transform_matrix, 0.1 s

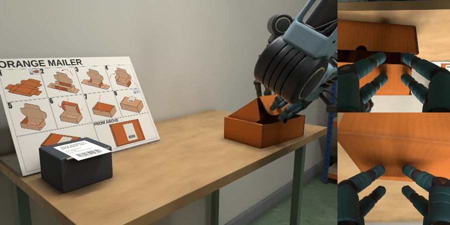R 454 -99 919, 13 -1 -99, 4 100 0, 24, tips 18 -20 131, 19 20 131, -19 20 131, -19 -21 131. L 352 12 891, 71 -3 -71, 5 100 0, 22, tips 18 19 131, 19 -19 131, -19 -17 130, -19 20 131. Base. Camera -28 841 1057, 70 -69 -19, -70 -71 -1
right matrix: -0.991 0.041 0.128 0.454 0.041 0.999 -0.006 -0.099 -0.128 0.000 -0.992 0.919; gripper: 0.024; thumb: 0.018 -0.020 0.131; index: 0.019 0.020 0.131; middle: -0.019 0.020 0.131; ring: -0.019 -0.021 0.131
left matrix: -0.705 0.045 0.708 0.352 0.031 0.999 -0.033 0.012 -0.709 -0.002 -0.706 0.891; gripper: 0.022; thumb: 0.018 0.019 0.131; index: 0.019 -0.019 0.131; middle: -0.019 -0.017 0.130; ring: -0.019 0.020 0.131
base: 0.000 0.000 0.000

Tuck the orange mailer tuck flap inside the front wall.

right matrix: -0.992 0.041 0.117 0.452 0.040 0.999 -0.005 -0.100 -0.117 0.000 -0.993 0.916; gripper: 0.025; index: 0.019 0.021 0.131; middle: -0.019 0.021 0.131
left matrix: -0.706 0.045 0.707 0.357 0.031 0.999 -0.034 0.011 -0.707 -0.002 -0.707 0.885; gripper: 0.023; thumb: 0.018 0.020 0.131; index: 0.019 -0.020 0.131; middle: -0.019 -0.020 0.132
